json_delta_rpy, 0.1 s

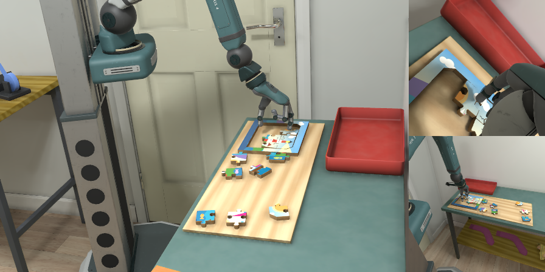R 508 -215 48, -10 -1 -100, 92 -39 -8, 50, tips 15 2 125, 15 91 126, 7 44 74. Camera 304 -1659 699, -1 91 -42, 99 -4 -10

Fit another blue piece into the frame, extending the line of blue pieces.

{"arm": {"position": {"x": 1.5, "y": 1.1, "z": 2.4}}}
